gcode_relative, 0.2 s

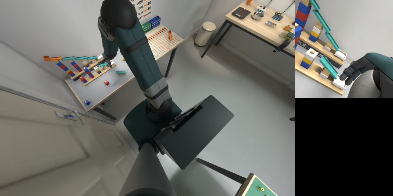R 620 37 926, 3 10 -99, 99 -10 2, 46, tips 15 16 124, 21 77 125, 4 78 125. Base. Camera -17 138 1583, 28 -23 -93, -62 -78 0

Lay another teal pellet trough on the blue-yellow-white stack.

G91 G1 X-27.0 Y-31.9 Z-26.3 A-0.8 B0.6 C-1.9 S46.3
